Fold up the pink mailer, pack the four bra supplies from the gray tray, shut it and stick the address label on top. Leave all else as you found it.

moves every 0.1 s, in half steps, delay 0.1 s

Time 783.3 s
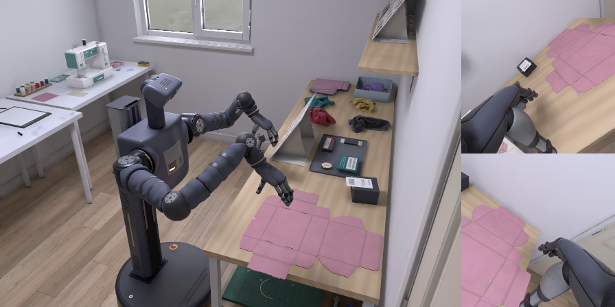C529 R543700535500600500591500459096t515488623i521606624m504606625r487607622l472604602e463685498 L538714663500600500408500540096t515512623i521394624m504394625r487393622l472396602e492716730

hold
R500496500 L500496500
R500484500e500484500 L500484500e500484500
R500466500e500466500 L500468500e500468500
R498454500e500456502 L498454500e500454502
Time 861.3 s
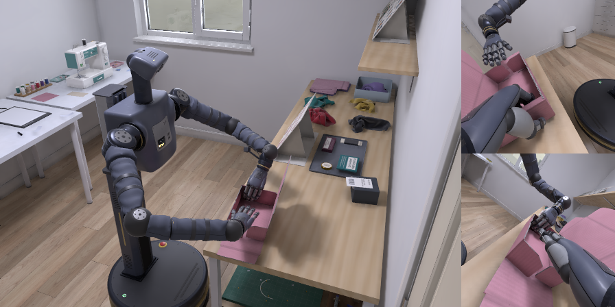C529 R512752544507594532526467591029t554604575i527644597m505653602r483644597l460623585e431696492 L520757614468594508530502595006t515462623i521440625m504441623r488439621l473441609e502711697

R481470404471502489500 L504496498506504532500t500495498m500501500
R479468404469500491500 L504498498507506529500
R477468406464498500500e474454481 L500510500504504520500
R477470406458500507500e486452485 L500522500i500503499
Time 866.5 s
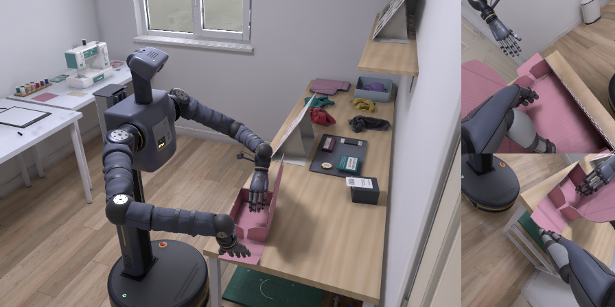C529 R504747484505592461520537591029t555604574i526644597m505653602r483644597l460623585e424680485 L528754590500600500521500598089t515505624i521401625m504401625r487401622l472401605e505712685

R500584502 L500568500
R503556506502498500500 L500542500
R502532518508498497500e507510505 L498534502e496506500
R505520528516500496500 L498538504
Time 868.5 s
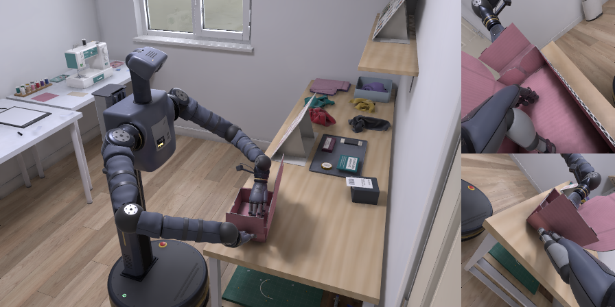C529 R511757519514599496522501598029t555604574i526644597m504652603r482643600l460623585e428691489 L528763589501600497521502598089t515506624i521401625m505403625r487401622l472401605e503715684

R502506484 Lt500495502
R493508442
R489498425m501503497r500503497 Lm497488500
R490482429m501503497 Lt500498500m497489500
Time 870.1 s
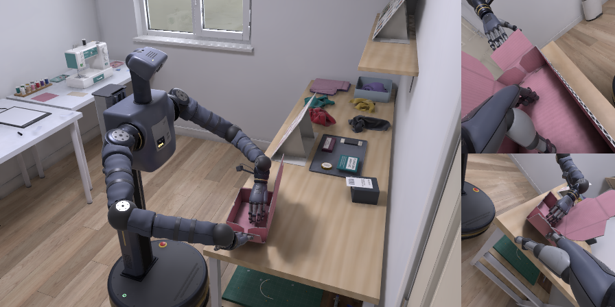C529 R508747504514599497521500598088t578532610i522633605m504638609r486636604l464624584e424686486 L528764589501600498521502598091t515508624i521403626m504401624r487401622l472401605e503715684

Rt441433499m500495499r502495500l505501499
Rt462465488m500498499r501498499
Rt485487491
hold
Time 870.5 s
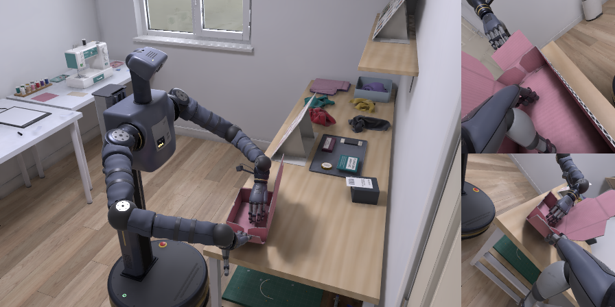C529 R508747504514599497521500598096t519465609i521630607m504631608r488631604l469625584e424686486 L528764589501600498521502598091t515508624i521403626m504401624r487401622l472401605e503715684

Rt495499498 Lt500495501i500500501m500501501
R500502500503500508500t498506506i500491508m500491508r500492508l502494507 Lt500496501
R490500499509500523500t499512509i500487510m500488510r500488510l503491510 Li500499500
R488500497511502525500t501511509i500486510m500488510r500488510
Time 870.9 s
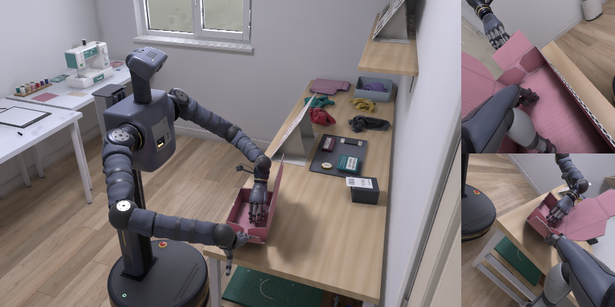C529 R507747504509600498521500598096t514467610i521626611m504626612r488627608l470622587e425686486 L528764589501600498521502598091t515507624i521403627m504400624r487401622l472401605e503715684

R492502497508502513500t501509506i500486509m500487509r500487509l501491509 Lt500495501i500500499
R494502497506500503500t500505503i500489507m500487507r500488508l500489509 Lt500494501m500502501
R494502499506500499500t500504502i500489507m500487506r500487506l500489508 Lt500495501
R494502499506500499500t500504502i500488504m500487503r500487503l500490506 Lt500496501m500501501
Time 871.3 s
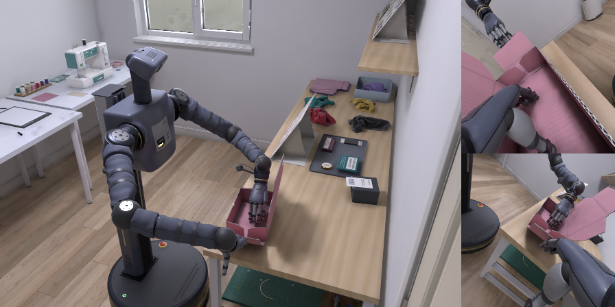C529 R504746504501600505522495597096t515478618i521610622m504610623r488611620l472609599e427686487 L528764589501600498521502598091t515508624i521403625m504400624r487401622l472401605e503715684

R496502498508500499500t500505503i500488503m500489501r500487501l501490506
R496504500508500499500t500508504i500488501m500488500r500488500l500494504 Lt500496501i500499500
R496504504506500499500t500511505m500488500r500488500
R497500506506500499500t500512503i500497498m500488500r500488500l500494503 Lt500497500
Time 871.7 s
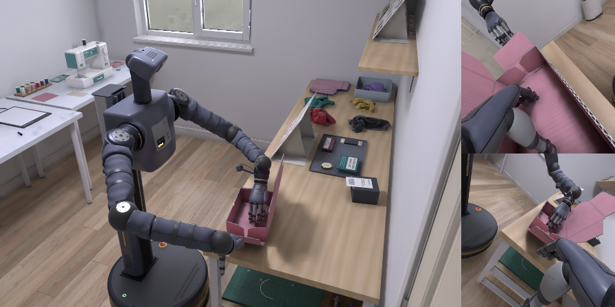C529 R502746504502600510522490597093t515485622i521593627m504595625r488594622l472599605e424687486 L528764589501600498521502598091t515508624i521403625m504401624r487401622l472401605e503715684

R497500508506500499500t500511502i500494499m500488500r500488500l500489503
R497502508506500499500t500509501i500490500m500488500r500488500l500489503
R497504508508500499500t500511500i500489500m500488500r500488500l500488501 Lt500497501
R497504508508500499500t500511500i500489500m500493500r500495500l500493499
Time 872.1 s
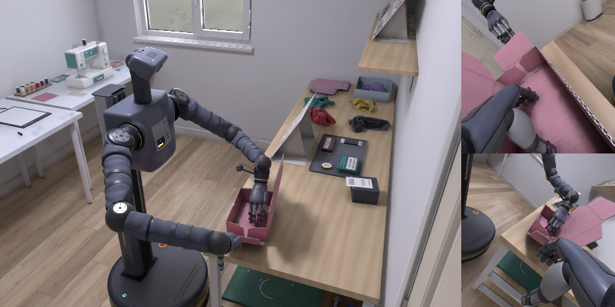C529 R500746507503599514522485596068t515499625i521585626m504579625r488579622l473584611e422687486 L528764589501600498521502598091t515508623i521403626m504400624r487401622l472401605e503715684

R497504508508500499500t500509500i500489500m500495500r500495500
R499506508508500499500t500509500i500495500m500497500l500494499
R499506508508500499500t500510500i500495500l500496500
R497506508508500499500t500510500l500496500
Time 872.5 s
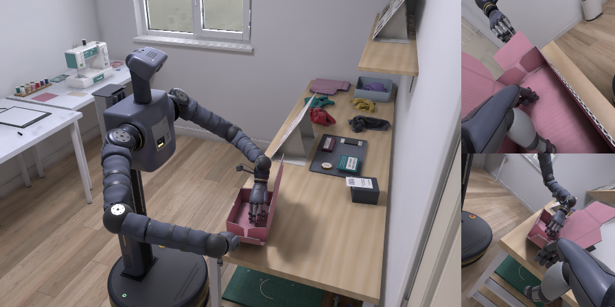C529 R498746509505598520522479595047t515511625i521574626m504572625r488573622l473576609e420688486 L528764589501600498521502598091t515508624i521403626m504400624r487401622l472401605e503715684

R497506508508500499500t500502499i500496499m500498499
R499506508508500499500t501513498i500492498m500496499
R503504508508500499500t500503500i500499500m500499500
R507504505508500499500t500512499i500496500m500498500
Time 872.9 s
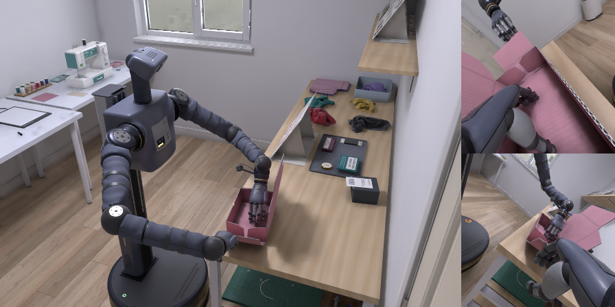C529 R497746511506596526521473594031t516522624i521567624m504569625r488572622l472574609e418689486 L528764589501600498521502598091t515508624i521403626m504400624r487401622l472401605e503715684

R507504507508500499500t499499501i500504501m500502501
R507504507508500499500
R507504507508500499500
R507504505508500499500t500498500i500502500
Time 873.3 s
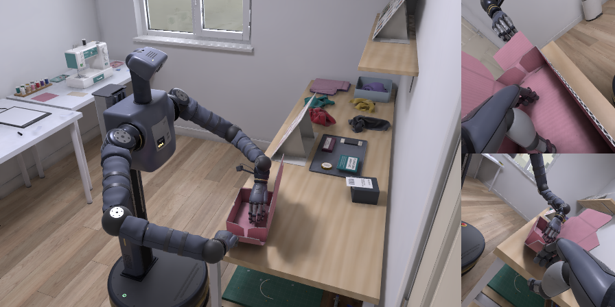C529 R498746513508594532521467592032t515523625i521570625m504571626r488572622l472574609e419691486 L528764589501600498521502598091t515508624i521403626m504400624r487401622l472401605e503715684

R507504505508500499500
R508502517510500499500e504502502
R512500537510498499500
R516496549510500499500
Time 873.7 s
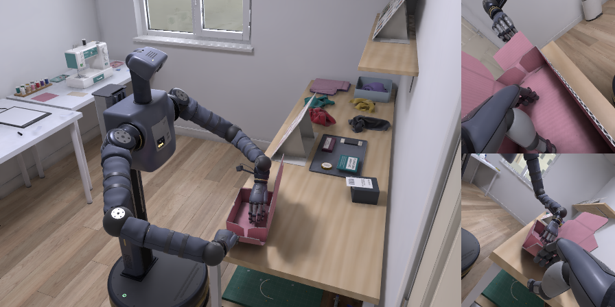C529 R498746517509592538520461590034t515522625i521571625m504571626r488572622l472574609e419692487 L528764589501600498521502598091t515508624i521403626m504400624r487401622l472401605e503715684

R518494552512500499500
R518492552514500496500
R516494553516500496500
R516496553516500498500
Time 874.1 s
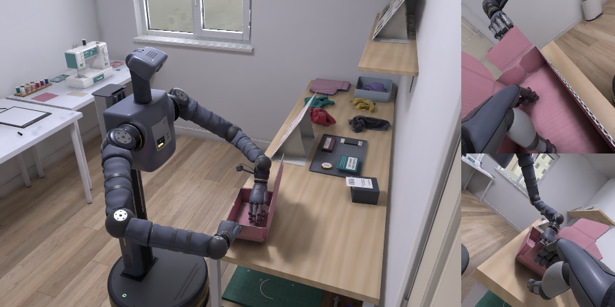C529 R501744529511588546519452586034t515522625i521571625m504571626r488572622l472574609e420695488 L528764589501600498521502598091t515508624i521403626m504400624r487401622l472401605e503715684

R516498553514500498500m499501500e511510507
R518498552512500497500m499501499
R518502552510500497500
R516506555508500499500
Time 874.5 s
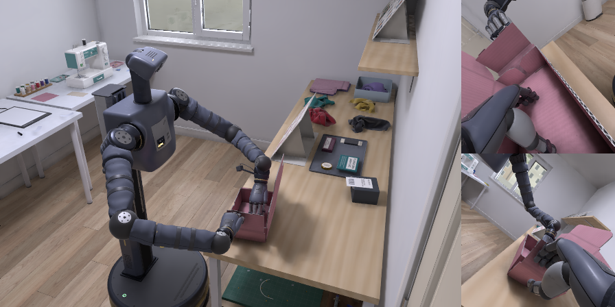C529 R504743542513582556518443580034t515522624i521571625m504571625r488572622l472574609e423699490 L528764589501600498521502598091t515508624i521403626m504400624r487401622l472401605e503715684

R516508555
R515510547m500501501
R514514535m501500501
R511516527498500500500
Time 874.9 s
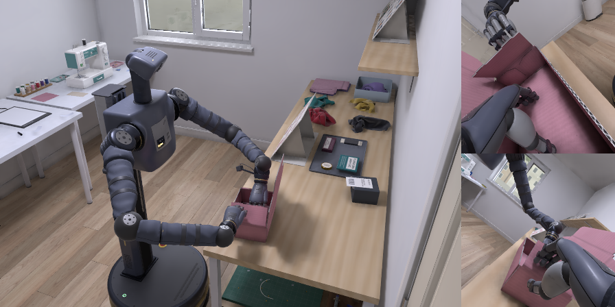C529 R506744552513581557518442579032t515522624i521569625m503571625r488572622l472574609e425701492 L528764589501600498521502598091t515508624i521403626m504400624r487401622l472401605e503715684

R511518523492500503500i500504501e512494501
R508522521484500504500
R508526515479500506500i500501500
R507528511473500507500m500503502
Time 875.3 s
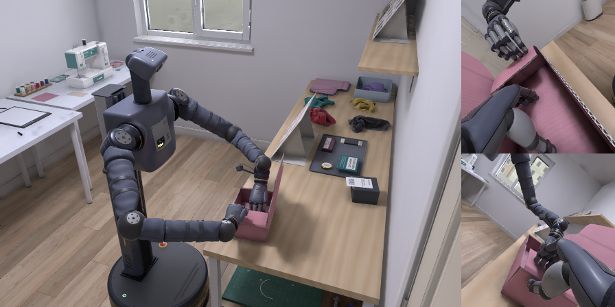C529 R507747556511587549519450585034t515522624i521572626m504570625r488572622l472574609e428700492 L528764589501600498521502598091t515508624i521403626m504401624r487401622l472401605e503715684

R507528507469500508500i500499500
R507530507467500508500m499501501
R507530507469500510500
R507530505469500510500
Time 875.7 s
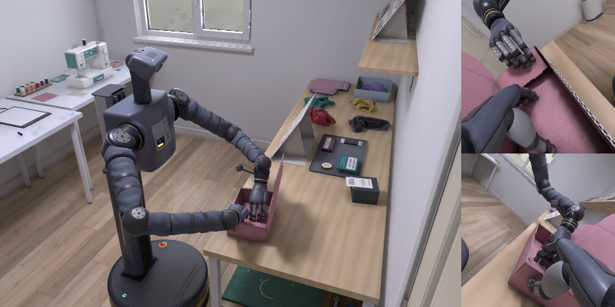C529 R508752558507595530521470593035t515522625i521572626m504573626r488572622l472574609e432696492 L528764589501600498521502598091t515508624i521403626m504401624r487401622l472401605e503715684

R507530505469500508500m500499500
R506528503470500505500e531474507
R506528503472500505500m500498499
R504522502479500506500i500498500
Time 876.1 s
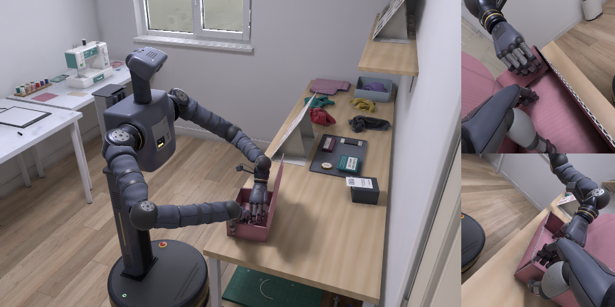C529 R508758558502600507522492597036t515522625i521572626m504573626r488572622l472574609e438692494 L528764589501600498521502598091t515508624i521403626m504400624r487401622l472401605e503715684

R504512500i500498499
Rm501499500
hold
hold
R504506496t500506500i500501500r500495500l500495500
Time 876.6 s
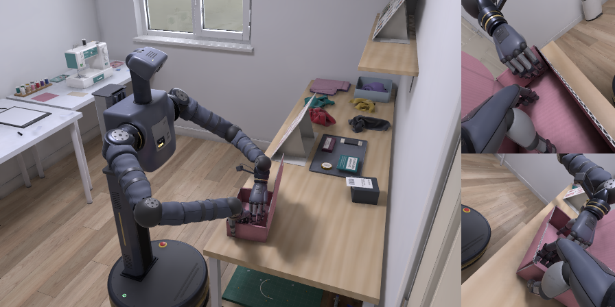C529 R508760558500600501522500598035t515522625i521572625m504572625r488572622l472574609e441690495 L528764589501600498521502598091t515508624i521403626m504400624r487401622l472401605e503715684

R502506496498502500500
R502504496r500495500l500495500
R504504496t501512497i500494499m500495499r500498499l500499500
R504504496t503525491i499487497m500491497r500495499
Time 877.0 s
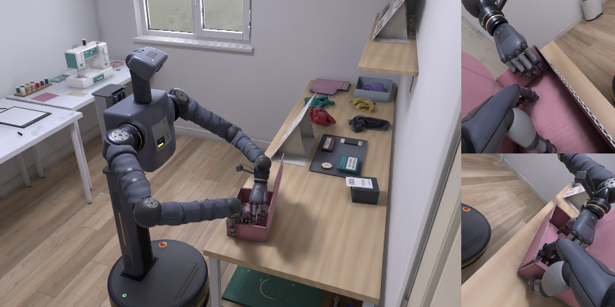C529 R507760557500600499523501597030t515527625i521572625m504571625r488569622l472569609e441689495 L528764589501600498521502598091t515508624i521403626m504400624r487401622l472401605e503715684

R504502496t505535485i499481495m500488496r500493498
R504500498t504531487i499485496r500496499
Rt504531486i500483495m500489496r500495499l500497500
R504498500t504531486i500483495m500489496
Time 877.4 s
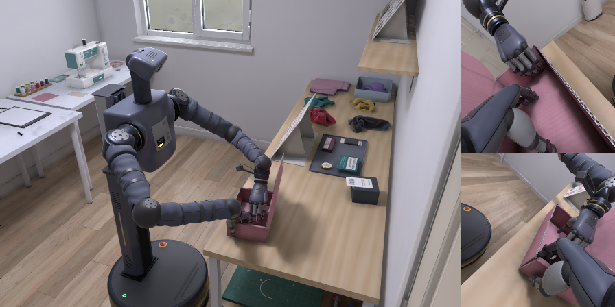C529 R507760556500600500523500597018t515533623i520566624m504567624r488566621l472569609e440690494 L528764589501600498521502598091t515508624i521403626m504401624r487401622l472401605e503715684

R504496500t505531486m500490497l500496500
R504494502i499486496m500491498r500496499l500497500
R506494503t505528487i499487496l500497500
R507492505t504527487i499488496m501493498l500496500
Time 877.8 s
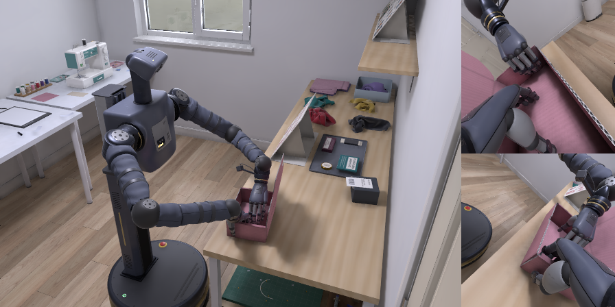C529 R507760555500600499523501597004t515540622i520559623m504559623r488561620l472564609e440689494 L528764589501600498522502598091t515508624i521403626m504401624r487401622l472401605e503715684

R504492504t504528487i500487496m501493498r500499500
Rt504528486i500487495l500497500
R506492503t505528486i500485494m500491497r500498500l501497500
Rt505529485i499484494m500490497
R504494504l500498500
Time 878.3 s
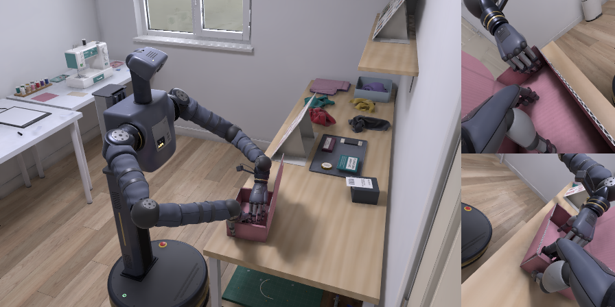C529 R507760555500600499523501597004t515540622i521559624m504559624r487560620l472560609e439689494 L528764589501600498522502598091t515508624i521403626m504401624r487401622l472401605e503715684

Rt504530485r501498500l500498500
hold
Rr500497499l501498499
hold
R506494501502500502500t504528486i499486494m500493497
R508494501506498513500t503521491i500490496m500495498r500499500l500499500
